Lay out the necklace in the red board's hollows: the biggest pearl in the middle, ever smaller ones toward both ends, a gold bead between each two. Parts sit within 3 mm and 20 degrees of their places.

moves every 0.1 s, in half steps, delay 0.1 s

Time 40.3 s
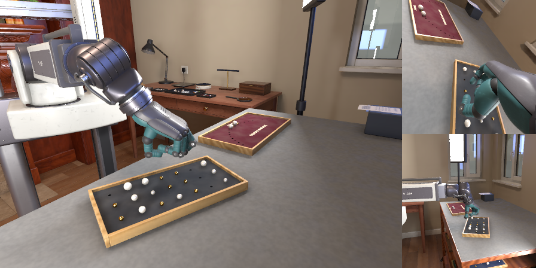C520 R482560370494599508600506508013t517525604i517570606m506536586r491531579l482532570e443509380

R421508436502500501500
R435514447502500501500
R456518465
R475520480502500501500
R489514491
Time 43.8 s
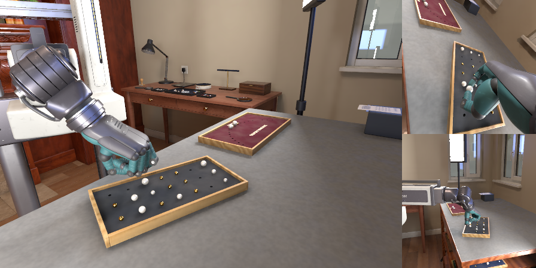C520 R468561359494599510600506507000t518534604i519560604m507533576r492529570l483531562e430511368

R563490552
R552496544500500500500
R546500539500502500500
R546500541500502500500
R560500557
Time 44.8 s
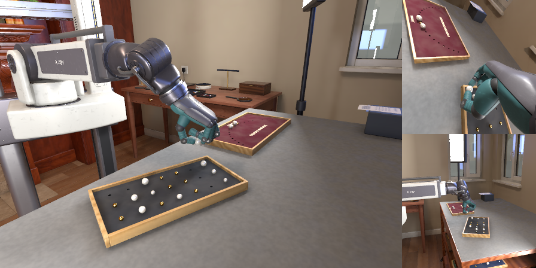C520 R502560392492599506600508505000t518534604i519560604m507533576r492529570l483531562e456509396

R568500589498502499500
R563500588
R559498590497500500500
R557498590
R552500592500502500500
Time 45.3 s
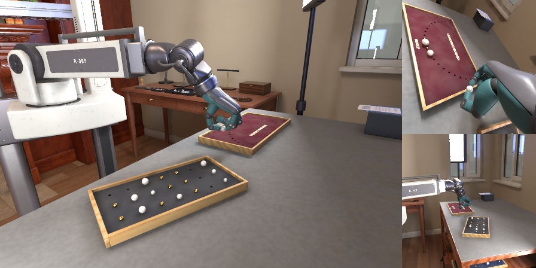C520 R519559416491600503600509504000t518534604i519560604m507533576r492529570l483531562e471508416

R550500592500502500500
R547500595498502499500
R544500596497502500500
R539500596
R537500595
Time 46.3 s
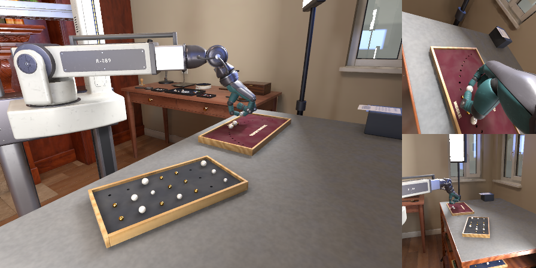C520 R538563461490599500599510501000t518534604i519560604m507533576r492529570l483531562e490510456

R502526501
R500518497
R498512496
hold
hold
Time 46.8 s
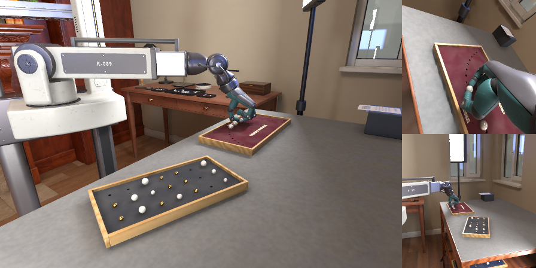C520 R538569462490599500599510501000t518534604i519560604m507533576r492529570l483531562e491515457

hold
R500500497t500501500i501498499r500500499
Rt499500500i500499500r500500501l500500501
Rt500499500i500501500r499500500l499500500
R500500497r500500499l500500499
Rt501498500i500501500r500500499l501500500
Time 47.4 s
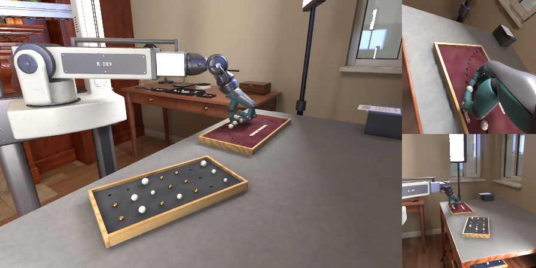C520 R538569462490599500599510501000t517533604i519561605m507533576r492529570l482531562e490515457

Rt500498500l501500500
R500498497t500496501i499503500
R500490497t500498499i499504500
R498476496t500500499m500500501r500500501l500500501
R494464482500506500500m500501503r500501503l500500502
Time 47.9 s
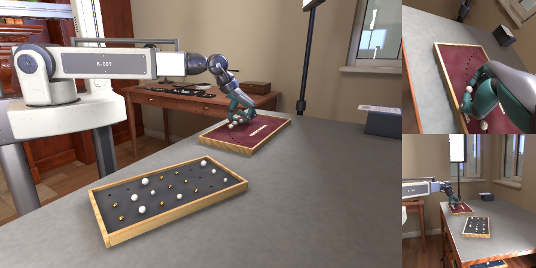C520 R538568462490599500599510501005t518529605i518564604m507533576r492529570l483531561e490515457

R488456463500510500500m500502505r500501506l500502504
R477466436500514500500m500502505r499501506l500502505
R469478413498516499500m500502504r499501504l500501506
R463490398498518499500m500501503r500501502
R463496395498518499500m500501503r500501501l500500504
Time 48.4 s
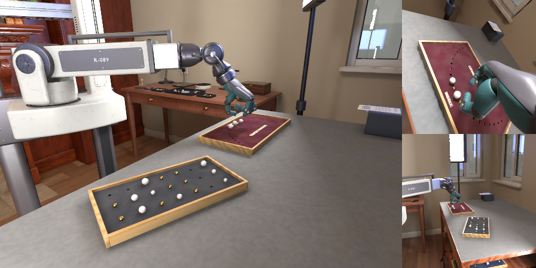C520 R534560450491600501599510491006t518530604i518566604m507535582r491530577l482532567e486508449

R462498396500516500500l500500502
R462500396500516500500m499501502
R462500396498516499500m499501502
R463500395498518499500m500500502
R463500395498518499500
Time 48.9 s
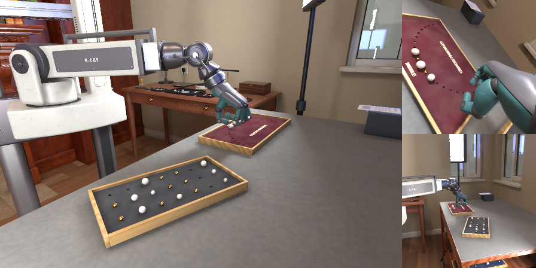C520 R524559424492600503597508476006t518530604i518566604m506536585r491532578l482532570e476508430

R463500395497518500500
R463500398497516500500
R463500398498516499500
R463500395498518499500
R463500395498518499500
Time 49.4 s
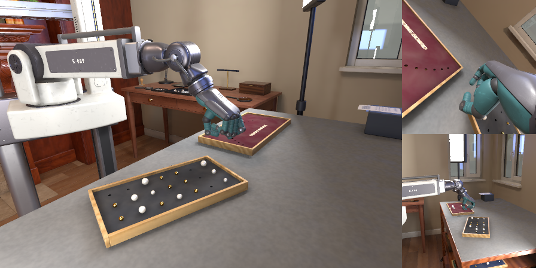C520 R514559397493600503592507462006t518530604i518566604m507536587r491532578l482532570e468508412

R462500396498516499500
R462500396497516500500
R462502396497518500500
R463504398498518499500
R468510409498516499500
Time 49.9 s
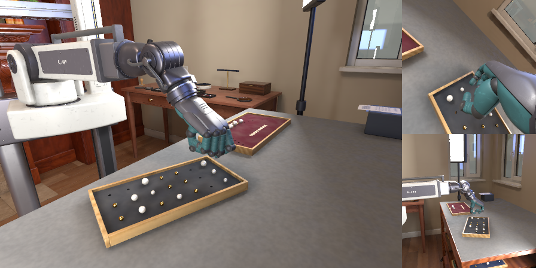C520 R505559370495600503585506448006t518530604i518566604m507536587r491532578l482532570e461509394

R474516426498514499500
R483520451498514499500
R491520473499512502500
R496514489499506502500
hold
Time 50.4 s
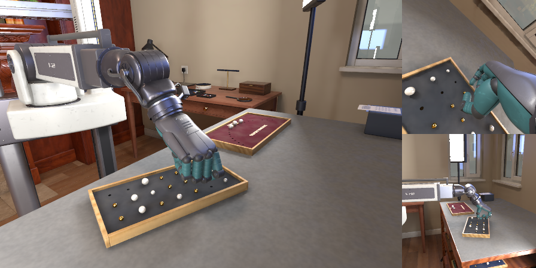C520 R499564354496600504578505437006t518530604i518566604m507536587r491532578l482532570e458512382

hold
hold
R500510497t500503500i500498500
R500520497t500505500i501496500
R500524497
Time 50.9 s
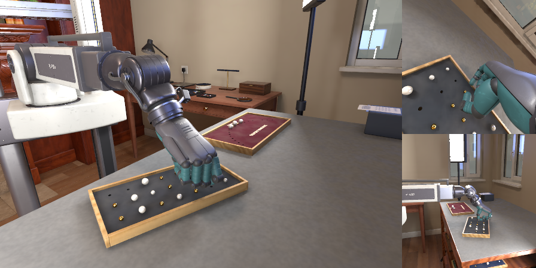C520 R499566353496600503577505437004t518532604i518565604m507536587r491532578l482532570e458513382

R498520499i501496499
R498514499i500495499
Rt500501500
R500502497t500502500i501496499
R500502497t500503500i501496499
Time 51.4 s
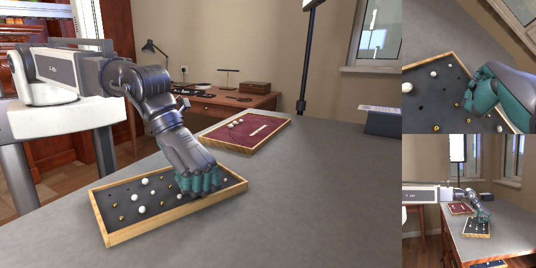C520 R499569353496600503577505437000t518536604i519558604m507536587r491532578l482532570e458517382

Rt500503500i501496499
Rt500499500i499500500
Rt500501499i500499500m500500498r500499498l500500499
R501498498m500498496r500499496l501500497
Rt500503499i500498499m500498496l501499496
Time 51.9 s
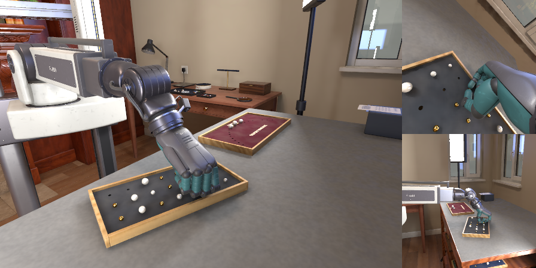C520 R499570353496600503577505437000t518537604i520555603m507536586r491531578l482532569e458517382

R498496499t500503499i500498499m500498496r500499496l501499496
R498492499m500499496r500499496
R500486497r500499496l501500498
R500480497m500500497r500499496
R498478499r500500497
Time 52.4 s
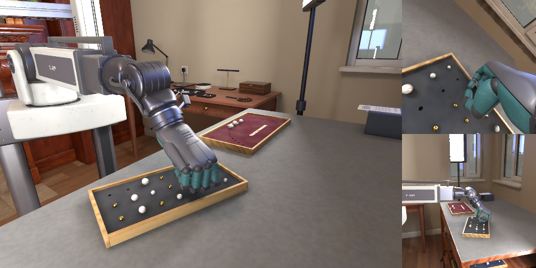C520 R499567353496600503577505437000t518538604i519554603m507534580r491530572l483531563e458515382

R498486499
hold
hold
R505488507501498498500
R511476519503494500500
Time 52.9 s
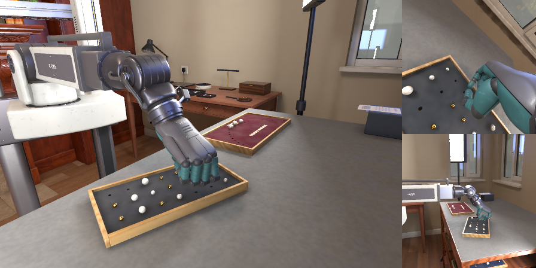C520 R499565353496600503577505437000t518538604i519554603m507534578r492530571l483531563e458513382

R519474540503492500500
R528482562503490500500
R535488578503490500500
R537494585504488501500
R535500588504488501500
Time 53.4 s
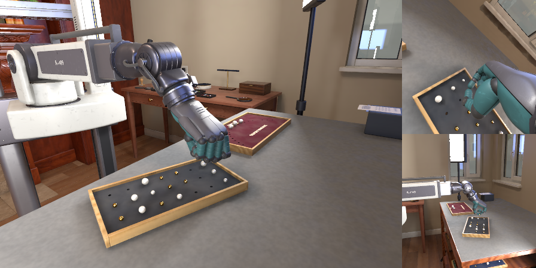C520 R506559368496600505582506443000t518538604i519554603m507534578r492530571l483531563e462509391

R534500590506490499500
R532500589506490499500
R532500589504488498500
R529500589504488498500
R528500591506488499500
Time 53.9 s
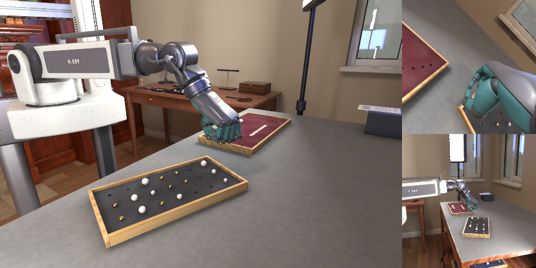C520 R514560393495600507587508452000t518538604i519554603m507534578r492530571l483531563e468508408

R525500591504488501500
R524500593504490501500
R524500593506490499500
R523500594506488499500
R520500594506488499500
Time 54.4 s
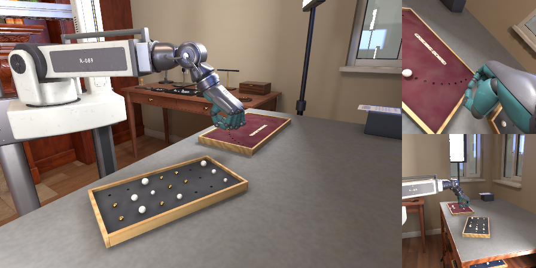C520 R521560418494599510592509461000t518538604i519554603m507534578r492530571l483531563e473508425

R518502593506490499500
R516508586506490499500
R513514574503490500500
R508524552503490500500
R504530531504492498500
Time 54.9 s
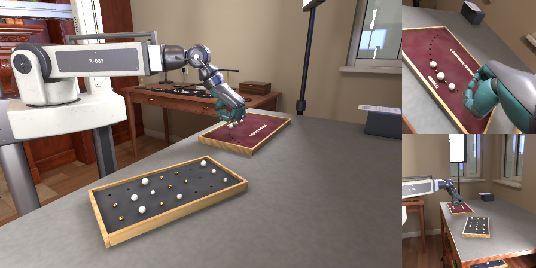C520 R525562441493599511595510470000t518538604i519554603m507534578r492530571l483531563e476510441

R503530512
R500526503503498500500
R500518497
R498512496
R500506497
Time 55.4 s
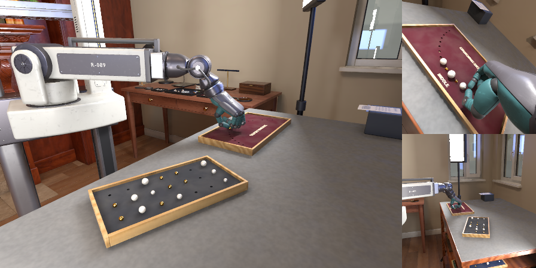C520 R526569444493599513596510473000t518538604i519554603m507534578r492530571l483531563e477515443

hold
hold
hold
R500500497t500502499i500499500r500500499
Rt500500499i500501500r500500499l500500499
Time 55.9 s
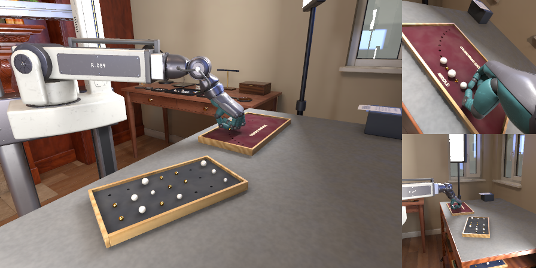C520 R526569444493599513596510473000t518538604i519554603m507534578r492530571l483531563e477516443

R498502496t500499500r499500500l499500500
Ri500501500r499500500l500500501
R500500497t500498500r500500501l501500501
Rt500498500i500502500r501500500l501500500
R500498497i499503501m500500502r500500501l500500502
R500488497t500496500i499506501m500501505r500501503
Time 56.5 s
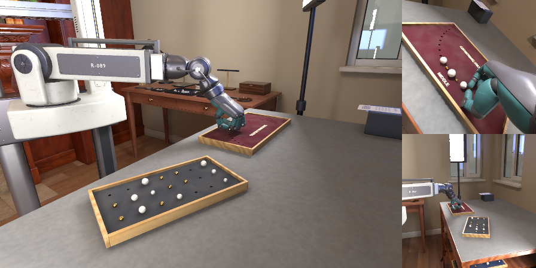C520 R526569444493599513596510473000t517536604i519556603m507534578r492530572l483531563e477516443

R501476496500502500500t500493501i499508502m500501505l500500502
R500464484499508502500m500501504r500501503l500501502
R496458466499518502500t500498500i499504501m500501503r500501503l500501506
R494464437497526500500m499501503
R488478412496530502500r500500502l500501502
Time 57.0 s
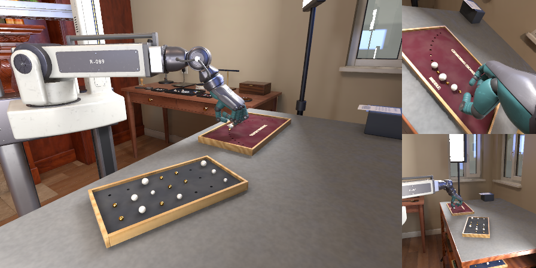C520 R525562439494599513593510465006t518530604i518565605m507535585r492531577l482532568e477511442

R485488396496530502500l500501502
R479496394496530502500
R475500396496530502500
R473500398496532502500
R469500400494532501500
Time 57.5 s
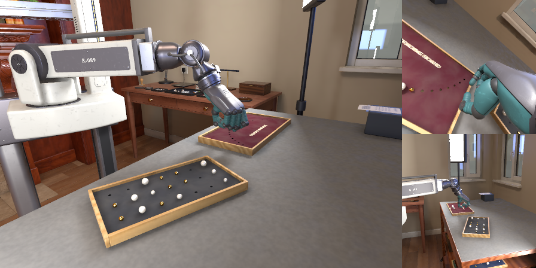C520 R520559413496599512580510441006t517530604i518565605m506536586r492531579l482532570e474508428

R464500400494532501500
R458502404496530502500
R456502404496530502500
R452502406495532503500
R448500408495532503500
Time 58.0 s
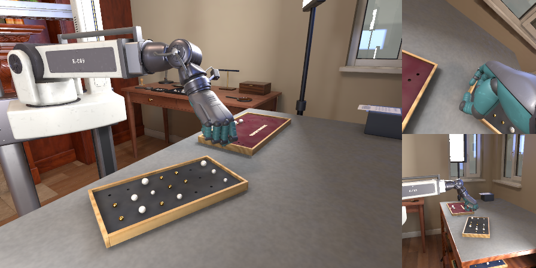C520 R511559388498600510560509421006t517530604i518565605m506536586r492531579l482532570e470508414

R443502410496532502500
R441504413494530501500
R445510424493528502500
R451516436496528502500
R466522456498524503500
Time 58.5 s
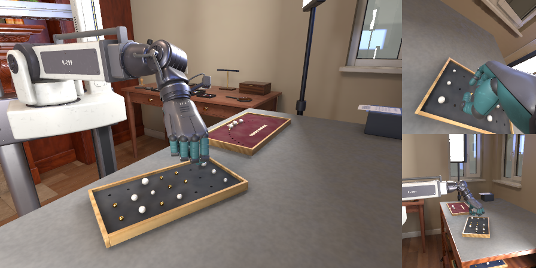C520 R497561367499600506536506407006t517530604i518565605m506536586r492531579l482532570e463509402

R481522475496520502500
R493514489
R497506498499504502500
hold
R500500497
